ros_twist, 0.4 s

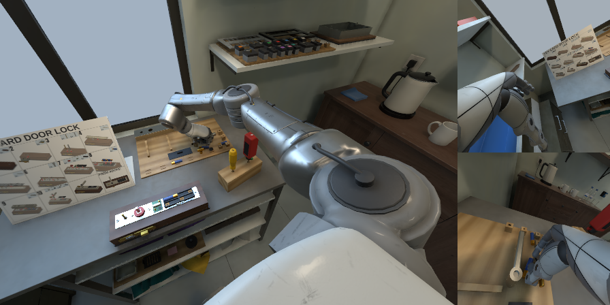R 711 -367 51, 17 -11 -98, -54 -84 0, 6, tips 17 35 123, 18 67 124, 7 47 80, -11 43 71. L 405 514 466, 0 0 -100, -100 0 0, 104, tips 9 10 133, 25 -112 135, 7 -113 135, -11 -113 131. Base. Head -39 46. Camera 118 -49 662, 54 -44 -72, -63 -78 0

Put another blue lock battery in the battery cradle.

right_twist: {linear: {x: 0.000, y: 0.000, z: -0.012}, angular: {x: 0.01, y: -0.01, z: -0.01}}
right_gripper: {position: 0.009}
right_thumb: {thumb_x: -0.001, thumb_y: -0.008, thumb_z: 0.000}
right_index: {index_x: -0.001, index_y: 0.007, index_z: 0.000}
right_middle: {middle_x: 0.000, middle_y: 0.000, middle_z: 0.000}
right_ring: {ring_x: 0.000, ring_y: 0.000, ring_z: 0.000}
left_twist: {linear: {x: 0.000, y: 0.000, z: 0.000}, angular: {x: 0.00, y: 0.00, z: 0.00}}
left_gripper: {position: 0.104}
left_thumb: {thumb_x: 0.000, thumb_y: 0.000, thumb_z: 0.000}
left_index: {index_x: 0.000, index_y: 0.000, index_z: 0.000}
left_middle: {middle_x: 0.000, middle_y: 0.000, middle_z: 0.000}
left_ring: {ring_x: 0.000, ring_y: 0.000, ring_z: 0.000}
cmd_vel: {linear: {x: 0.000, y: 0.000}, angular: {z: 0.000}}
head: {pan: 0.00, tilt: 0.00}
